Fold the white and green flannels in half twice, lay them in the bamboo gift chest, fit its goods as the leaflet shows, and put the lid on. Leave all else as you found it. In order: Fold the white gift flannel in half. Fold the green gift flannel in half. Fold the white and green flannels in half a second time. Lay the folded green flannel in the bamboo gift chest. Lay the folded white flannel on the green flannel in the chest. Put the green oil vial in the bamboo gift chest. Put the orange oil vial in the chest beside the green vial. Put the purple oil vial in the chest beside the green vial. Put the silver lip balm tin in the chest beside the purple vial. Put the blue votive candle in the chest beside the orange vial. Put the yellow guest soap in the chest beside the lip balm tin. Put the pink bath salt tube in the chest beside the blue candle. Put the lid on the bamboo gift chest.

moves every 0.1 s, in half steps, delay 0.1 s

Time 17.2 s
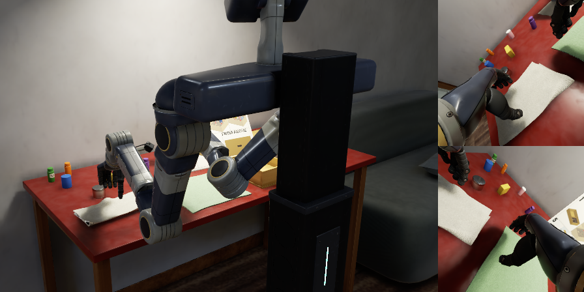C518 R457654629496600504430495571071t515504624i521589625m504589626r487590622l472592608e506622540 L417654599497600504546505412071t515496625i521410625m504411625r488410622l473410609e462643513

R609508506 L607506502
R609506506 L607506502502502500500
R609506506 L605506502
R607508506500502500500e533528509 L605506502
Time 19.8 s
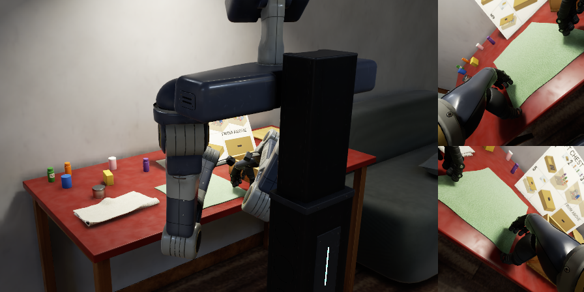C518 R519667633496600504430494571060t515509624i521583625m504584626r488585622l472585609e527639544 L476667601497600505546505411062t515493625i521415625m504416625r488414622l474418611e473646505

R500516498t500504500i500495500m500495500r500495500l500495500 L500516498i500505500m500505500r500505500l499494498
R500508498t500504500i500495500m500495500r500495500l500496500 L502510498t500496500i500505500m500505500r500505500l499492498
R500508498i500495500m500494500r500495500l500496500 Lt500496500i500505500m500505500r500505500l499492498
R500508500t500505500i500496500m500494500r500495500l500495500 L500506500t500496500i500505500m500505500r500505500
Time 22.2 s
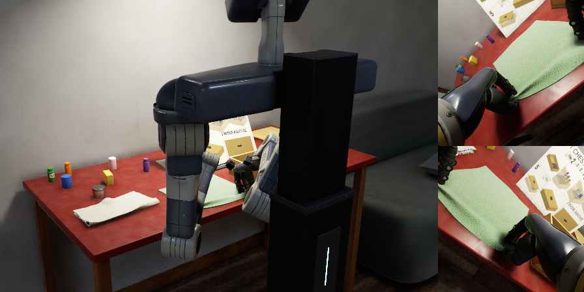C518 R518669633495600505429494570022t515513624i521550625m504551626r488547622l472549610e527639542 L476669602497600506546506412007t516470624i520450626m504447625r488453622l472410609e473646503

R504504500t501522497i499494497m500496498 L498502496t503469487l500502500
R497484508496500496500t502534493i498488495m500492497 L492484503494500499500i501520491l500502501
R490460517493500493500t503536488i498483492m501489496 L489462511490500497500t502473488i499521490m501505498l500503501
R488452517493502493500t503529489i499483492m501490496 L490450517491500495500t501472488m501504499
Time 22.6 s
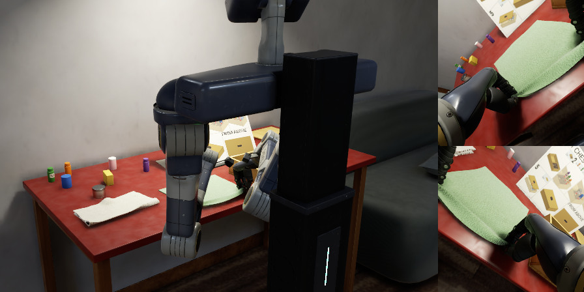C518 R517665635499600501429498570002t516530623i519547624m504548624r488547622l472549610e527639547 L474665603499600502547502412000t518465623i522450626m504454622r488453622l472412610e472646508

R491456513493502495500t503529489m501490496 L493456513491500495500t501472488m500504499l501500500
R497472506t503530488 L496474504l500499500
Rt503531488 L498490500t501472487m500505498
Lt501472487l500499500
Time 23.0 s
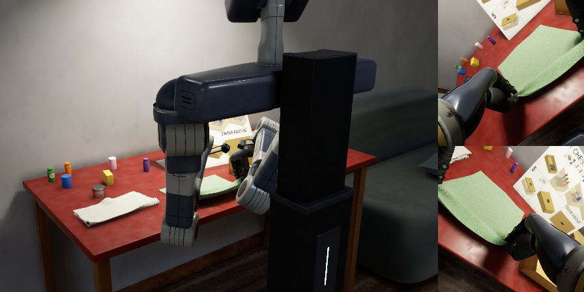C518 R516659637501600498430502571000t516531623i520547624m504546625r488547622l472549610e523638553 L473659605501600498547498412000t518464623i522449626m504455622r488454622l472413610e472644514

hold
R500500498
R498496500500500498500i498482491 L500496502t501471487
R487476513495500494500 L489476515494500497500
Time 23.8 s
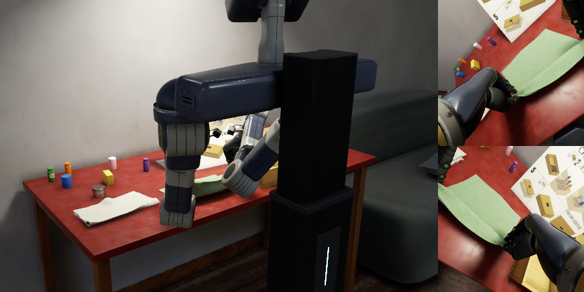C518 R509651646510599489430515570000t517532624i522547625m504546626r488547622l472549610e513630565 L467651614507599487546486412000t518464623i522449626m504455623r488454622l472412610e469637528

R450528569489500487500 L452528569483500492500
R459546554491500489500 L461546554487500493500
R468552541491500491500 L468552541489500493500
R475550529493500493500 L475550533491500495500
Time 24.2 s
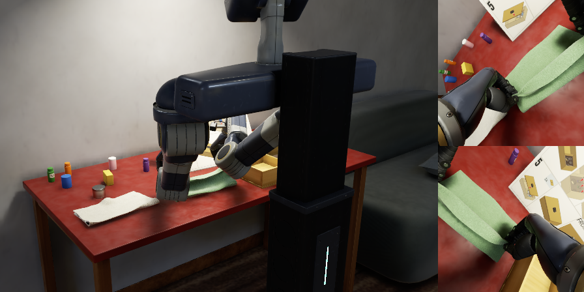C518 R499659661521595478433530567000t517533624i521548625m504546626r488547622l472549610e509620582 L456659629514595473544469416000t518464623i522449626m505455623r488454622l472412610e464623545

R480542520495500494500 L482540524496500496500
R489524509 L491524511
L498508500500500502500
R500500496
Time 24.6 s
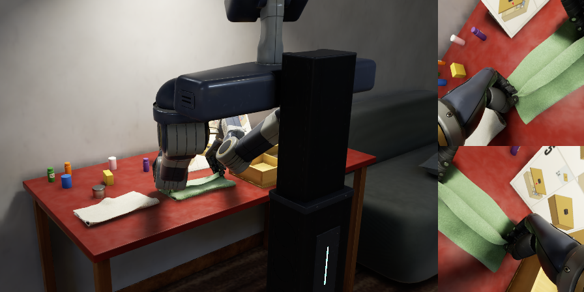C518 R496665664524594476434534567000t517533624i521548625m504546626r488547622l472549610e510619585 L454665633515594470544466417000t518464623i522449626m505455623r488454622l472412610e463619548

hold
hold
hold
hold
L500502496
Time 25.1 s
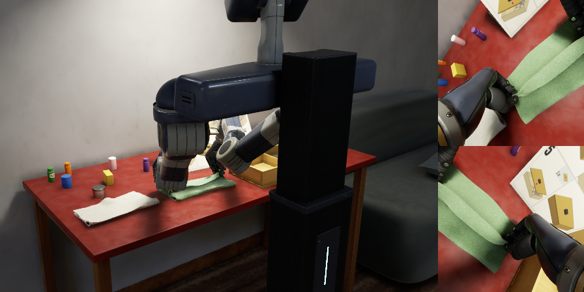C518 R496666664523594476433533567000t517533624i521548625m504546626r488547622l472549610e510619585 L454665633515594470544467417000t518464623i522449626m505455623r488454622l472412610e463619548

hold
hold
hold
R502498498509500509500t502525490i498487494m501496497r499505501l499503501 L502498496513500505500t500477491i497516493m500500499r499496501l500498499
R502498496518500518500t499503499i500510502m500517502r498522503l496517503 L501498494525500512500t498499499i500491501m499480504r497479504l500497499
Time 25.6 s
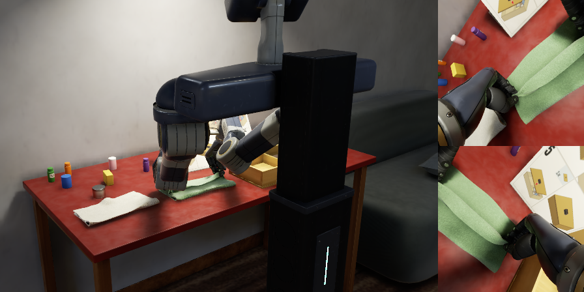C518 R496665664522595477433532567000t517533624i521548625m504546626r487547622l472549610e510620584 L454665633514595471544468416000t518464623i522449626m505455623r488454622l472412610e463622546

R505500489522500522500t498477502i501540503m500540503r497540502l497536501 L505500489530500515500t496527502i499467502m499459504r498460502l500494498
R509502489524500524500t499466501i500542501m500542501r498540499l501536498e511532453 L507504487530500515500t497537501i497461500m500457501r498458499
R505504493524500524500t499466500i499530498m501527498r502526497l503524496e514530456 L503506492530500515500t498540500i496467498m500471499r501470497l501494498
R500504500522500522500t500483499i499515497m500512497r503512497l502511497 L498504500528500515500t500519498i497483497m500487498r501489497
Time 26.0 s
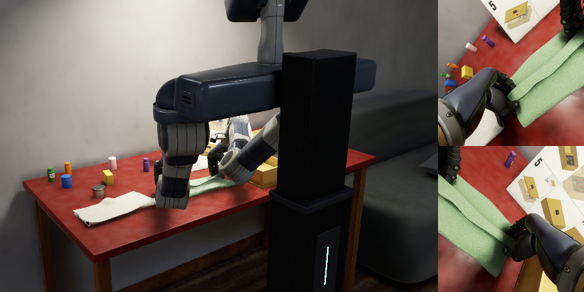C518 R497666663505600494430508571062t515509626i522585628m504586628r485587624l470586610e512627574 L454666632504600493546492412060t515490625i523417628m504414626r485413624l472407608e465633534

R487502513516500517500i500506498m500506497l502508497 L491502515521500512500t500505499r502496498
R474500525509500511500m500504499 L483500532513500507500
R465500534505500506500i500501500 L476498545
R461498538t500501500 L474496547502500500500
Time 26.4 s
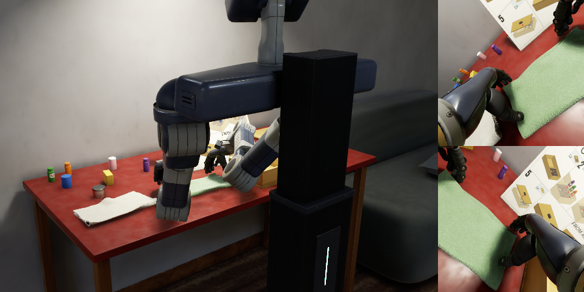C518 R492667668494600505429492570081t515498625i521594625m504594625r487594622l472595607e513628574 L451667637496600507546508412080t515501624i521405625m504406625r487406621l473406607e465632535

R467488533e481472532 L478488540
R474476523e482472526 L483476530
R489454507500500498500e484474518 L491454511498500498500
R504436496498498496500 L495436492496502498500
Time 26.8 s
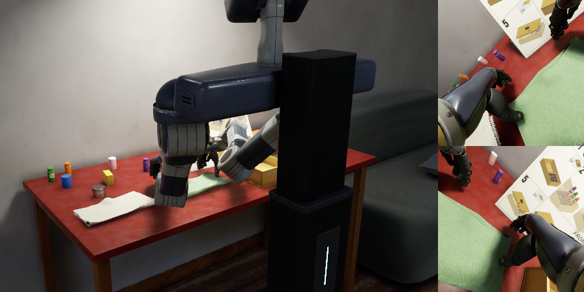C518 R485663675494600505429493570080t515499625i521594626m504594625r487594622l472596607e509622580 L447663646497600506546507412080t515501624i521405625m504406625r487405621l473406607e463626542

R509446489498488496500 L485444473496512498500
R513470487498476498500 L472464459498524498500
R513488487498468500500 L459486448500530498500
R511494489500466500500 L452498444500534500500
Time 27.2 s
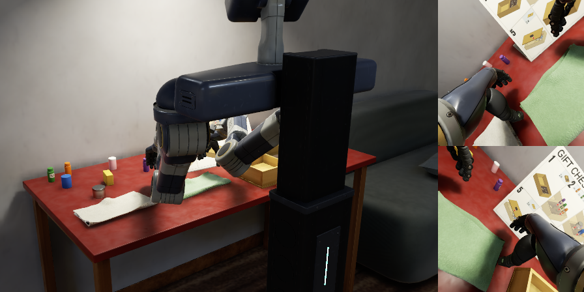C518 R488654673496600503421495561080t515499625i521594626m504594625r487594622l472596607e509620584 L443653639498600505535505406080t515501624i521405625m504406625r487405621l473406607e459629537

R509498489500464502500 L452504442500536500500
R511500487500464502500 L454504440502536498500
R513502487500466502500 L452504440502536498500
R513502487500466502500 L452504440500536500500
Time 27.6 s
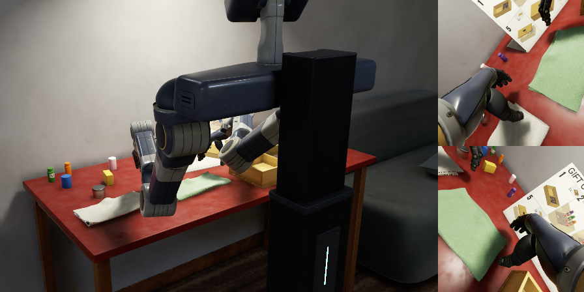C518 R490654670495600502407494537080t515499625i521594626m504594625r487594622l472596607e513619589 L432654627500600506508506401080t515501624i521405625m504406625r487405621l473406607e453633529

R513502489500464502500e511488531 L452504440500536500500
R513504489498464502500 L452502442500536500500
R513504487498464502500 L452504442500536500500
R513504487500464502500 L452504440502536500500
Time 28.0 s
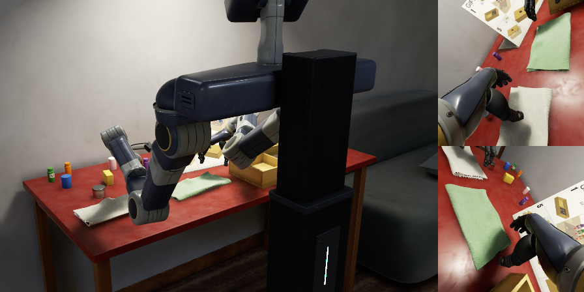C518 R493655668493600499401493510080t515499625i521594626m504594625r487594622l472596607e516617596 L421655614502600506481506402080t515501624i521405625m504406625r487405621l473406607e447633524

R515504487500466502500 L452504440502536500500
R513502487500466500500 L452504442500536500500
R513502487500464500500 L452504442500536500500
R513504487500464502500 L452504440500536498500
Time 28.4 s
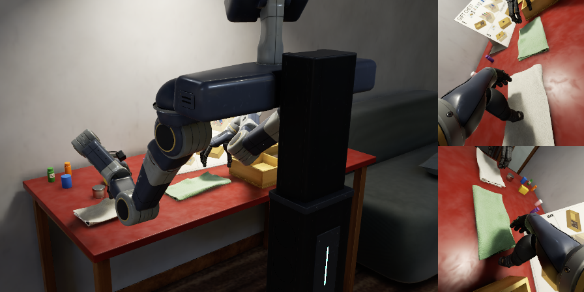C518 R495656665493600498402493483080t515499625i521594626m504594625r487594622l472596607e520616601 L410656601504600507454508411080t515501624i521405625m504406625r487405621l473406607e440630522

R513504487500466502500 L452502440500534498500
R513504487500466502500 L452502442500534500500
R513504489500464502500 L452504442502536500500
R513506489500466502500 L454506444502534500500
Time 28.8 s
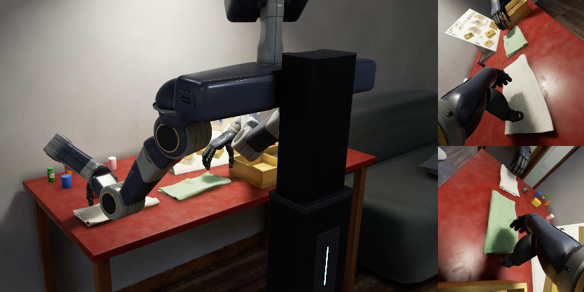C518 R498657663492600496410491457080t515499625i521594626m504594625r487594622l472596607e523614606 L399657588506600506432509427080t515501624i521405625m504406625r487405621l473406607e430624520

R511514489500474500500 L464514455500526500500
R507520491500482500500 L477520470500518500500
R506514495 L490514483500510502500
R504504498500498500500
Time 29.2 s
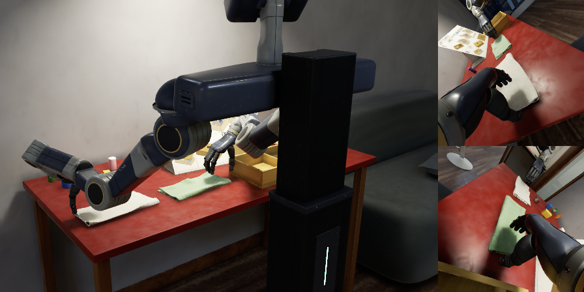C518 R500660661492600495419491442080t515499625i521594626m504594625r487594622l472596607e526614607 L392660580508600506421510440080t515501624i521405625m504406625r487405621l473406607e425619520

hold
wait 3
L502498500
hold
L502496500
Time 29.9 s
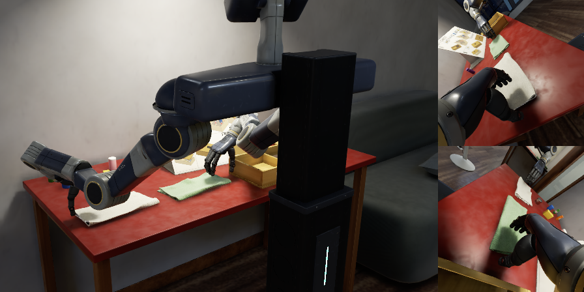C518 R500661661493600495420491441080t515499625i521594626m504594625r487594622l472596607e526614608 L392661580507600506420509441080t515501624i521405625m504406625r487405621l473406607e425619519

hold
hold
hold
R489490507500490500500 L506494499500490500500
R477486514500482500500 L510488501500482500500
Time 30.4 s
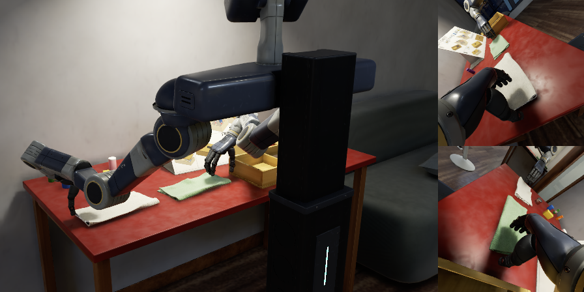C518 R499661661493600494420491440080t515499625i521594626m504594625r487594622l472596607e526612609 L392660580507600506420509440080t515501624i521405625m504406625r487405621l473406607e426620519

R481496514500484500500 L508496501500484500500
R491508507500490500500 L506506499500490500500
R496506502 L504508500
hold
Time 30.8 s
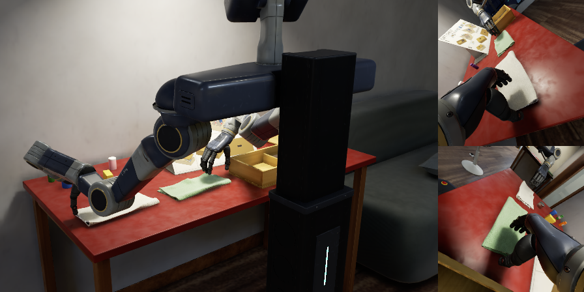C518 R496661664494600493427491432080t515499625i521594626m504594625r487594622l472596607e528606615 L393660581506600506427509432080t515501624i521405625m504406625r487405621l473406607e428623518

hold
hold
L502498498
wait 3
R504498496
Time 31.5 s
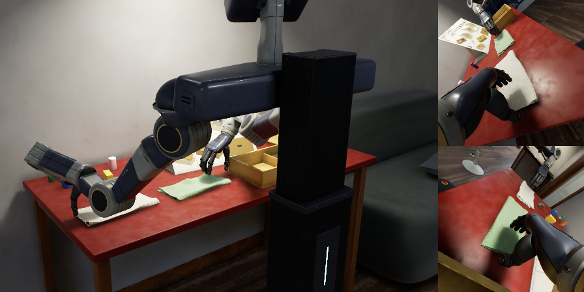C518 R495661664494600494427491432080t515499625i521594626m504594625r487594622l472596607e528606614 L393660581506600506427509432080t515501624i521405625m504406625r487405621l473406607e428623518

L504498498
B501500500
R502498496 L504500496
R504500496 B501500500
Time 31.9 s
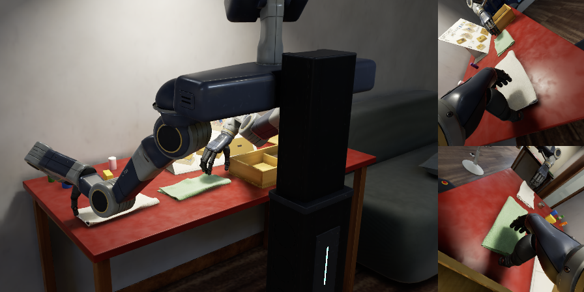C518 R496661664494600494427491432080t515499625i521594626m504594625r487594622l472596607e528606614 L394660581506600506427509432080t515501624i521405625m504406625r487405621l473406607e428624518

L502498496 B502500500
R503498494 L504498496
L504500496 B502500500
R503498494 L504498496
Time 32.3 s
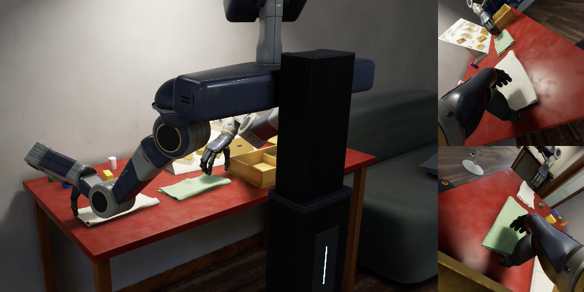C518 R496661664494600493427491432080t515499625i521594626m504594625r487594622l472596607e527607614 L394661581506600506427509432080t515501624i521405625m504406625r487405621l473406607e428624518

R503498494 L504498496 B502500500
R503498494 L506498495 B502500500
R505498493 L506498495 B502500500
L503498494 B502500500
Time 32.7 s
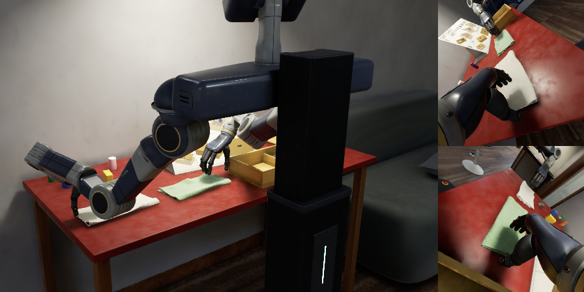C518 R496661664494600494427491432080t515499625i521594626m504594625r487594622l472596607e526609614 L394660581506600506427509432080t515501624i521405625m504406625r487405621l473406607e428625518

R505498493 L505498493 B503500500
R505498493 L505500493 B503500500
R503500494 L506500495 B503500500
R505498493 L505498493 B503500500
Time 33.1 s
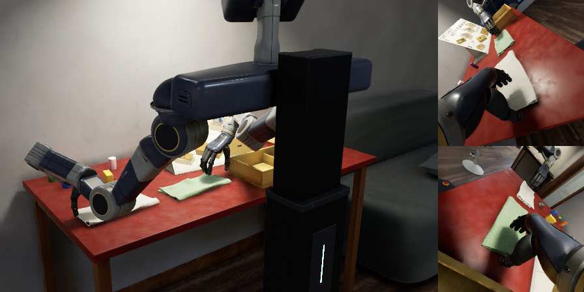C518 R496661664494600494427491432080t515499625i521594626m504594625r487594622l472596607e525609614 L394661580506600506427509432080t515501624i521405625m504406625r487405621l473406607e428626518

R505498491 L505498493 B503500500
R505498491 L503498494 B503500499
R505498493 L505498493 B503500499
R505498493 L505498493 B503500500
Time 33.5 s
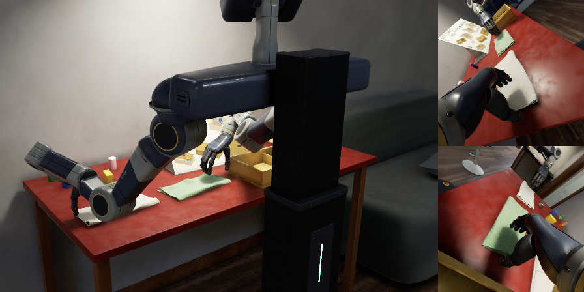C518 R496661664494600494427491432080t515499625i521594626m504594625r487594622l472596607e524611614 L394660581506600506427509432080t515501624i521405625m504406625r487405621l473406607e428627519

R505498491 L505500493 B503500500
R505500491 L505500493 B503500500
R505500493e494498497 L505498493 B504500500
R505498493 L505498491 B504500500
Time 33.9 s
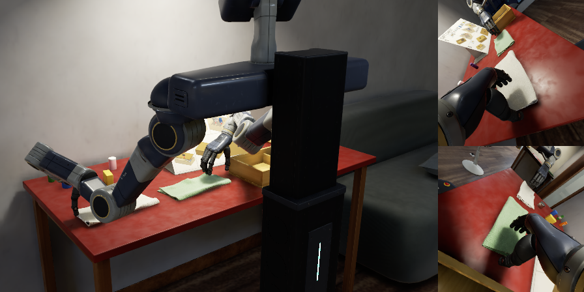C518 R496661664494600494427491432080t515499625i521594626m504594625r487594622l472596607e523612613 L394661581506600506427509432080t515501624i521405625m504406625r487405621l473406607e428628519

R505498493 L505498493 B503500500
R505498491 L505498493 B503500500
R505498491 L507498491 B503500500
R505500493 L505500493 B503500500
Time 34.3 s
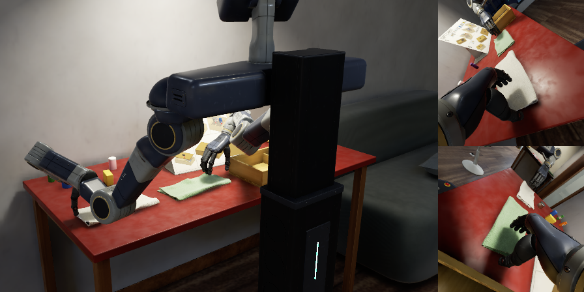C518 R496661664493600494427491432080t515499625i521594626m504594625r487594622l472596607e520613613 L394660580506600506427509432080t515501624i521405625m504406625r487405621l473406607e428629519

R505500493 L505500493 B504500500
R505498491 L505498493 B504500500
R505498493 L505498493 B503500500
R505498493 L505498493 B503500500
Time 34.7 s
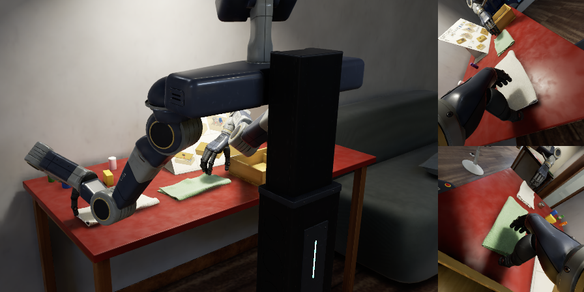C518 R496661664494600494427491432080t515499625i521594626m504594625r487594622l472596607e519615613 L394661581506600506427509432080t515501624i521405625m504406625r487405621l473406607e428630520

R505498491 L507498493 B503500500
R505498493 L505500493 B503500500
R506498495e480484498 L505500493 B503500500
R505500493e466472497 B503500500
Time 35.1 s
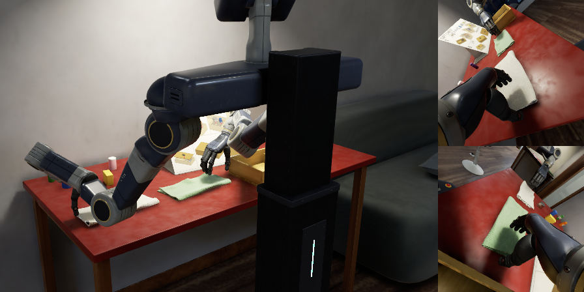C518 R496661664493600494427491432080t515499625i521594626m504594625r487594622l472596607e516614613 L394661580506600506427509432080t515501624i521405625m504406625r487405621l473406607e428631520

R503498494e474474499 L504498496 B503500500
R503498494e484482500 L503498494 B503500500
R503498494e488486499 L505498493
R505500493e490488501 L506498495 B502500499
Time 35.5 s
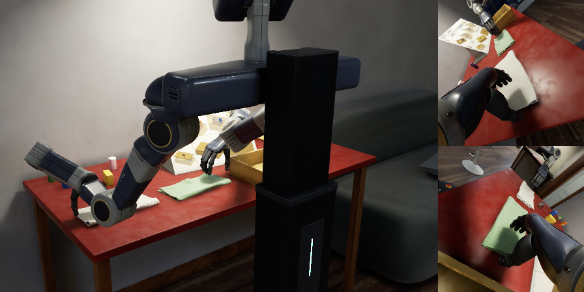C518 R496661664493600494427491432080t515499625i521594626m504594625r487594622l472596607e511610613 L394660581506600506427509432080t515501624i521405625m504406625r487405621l473406607e428631521

Re492490501 L506498495 B502500499
R504498496 L504500496 B502500500
R504498496e494492501 L504500496 B502500501
R504498496e494490501 L504498496 B502500500
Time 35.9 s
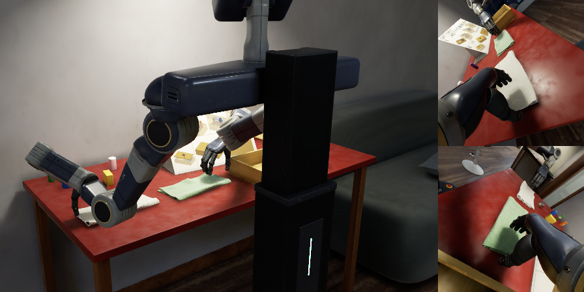C518 R496661664493600494427491432080t515499625i521594626m504594625r487594622l472596607e509609614 L394661581506600506427509432080t515501624i521405625m504406625r487405621l473406607e428632521

R504498496e496492502 L504498496 B502500500
Re496494502 L504498496
B501500500
R502498496 L502498496
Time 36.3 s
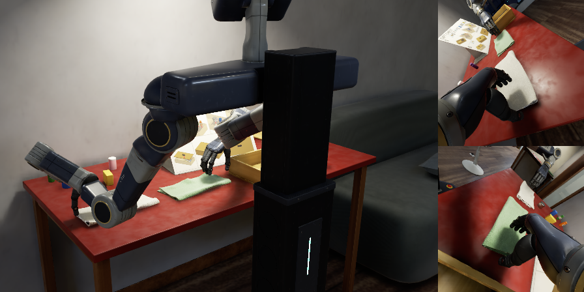C518 R496661664493600494427491432080t515499625i521594626m504594625r487594622l472596607e507608614 L394661581506600506427509432080t515501624i521405625m504406625r487405621l473406607e428632521

R504498496 B501500500
L504500498
R502500498
hold
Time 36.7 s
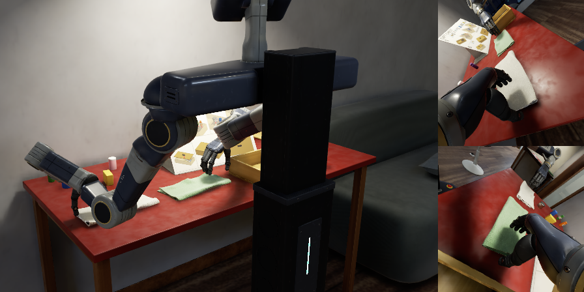C518 R496661664494600494427491432080t515499625i521594626m504594625r487594622l472596607e507608614 L394661581506600506427509432080t515501624i521405625m504406625r487405621l473406607e428633521

L502498498
hold
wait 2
Le491496491
Le482494478
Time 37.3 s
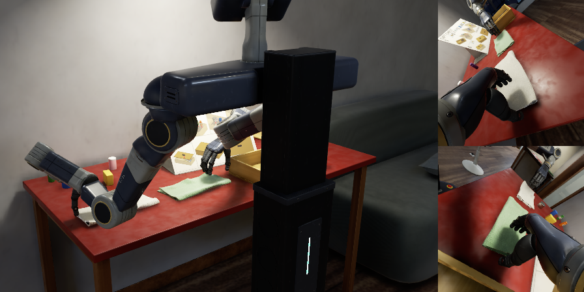C518 R496661664494600494427491432080t515499625i521594626m504594625r487594622l472596607e507608614 L394661580506600506427509433080t515501624i521405625m504406625r487405621l473406607e428633521

Le477492472
Le477492472
Le477490472
Le477486472
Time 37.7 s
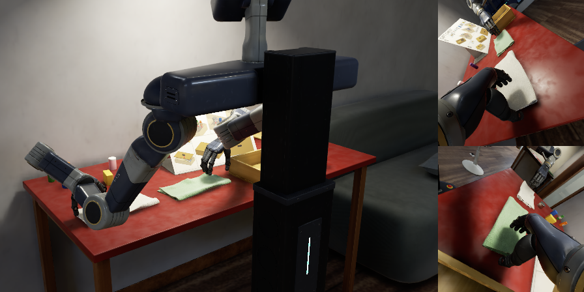C518 R496661664494600494427491432080t515499625i521594626m504594625r487594622l472596607e507608614 L394661580506600506427509433080t515501624i521405625m504406625r487405621l473406607e423631513

Le475484472
Le475484472
Le478484476
hold
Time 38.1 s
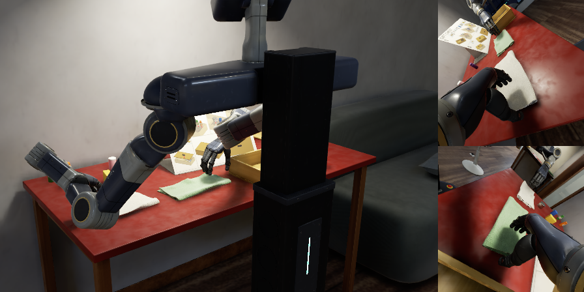C518 R496661664494600494427491432080t515499625i521594626m504594625r487594622l472596607e507608614 L394660580506600506427509432080t515501624i521405625m504406625r487405621l473406607e418628507

hold
hold
R500514498t500504500i500496500m500495500r500496500l500496502 L500514500t500493500i500506500m500505500r500506500l500505502
R496528496 L498528498500498500500
